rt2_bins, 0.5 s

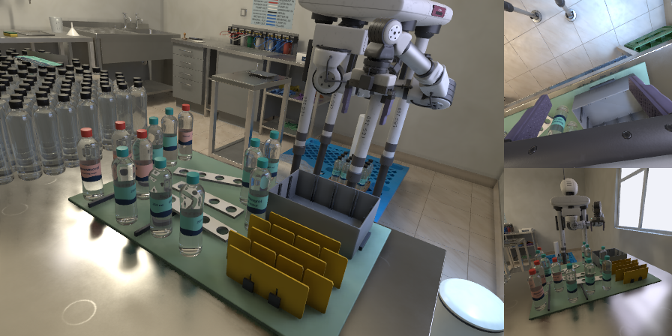R 422 245 274, 0 0 -100, 0 100 0, 110. Base. Camera 1328 649 513, -67 -60 -43, -70 71 11

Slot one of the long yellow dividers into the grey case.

0 128 128 128 128 128 128 0 222 93 128
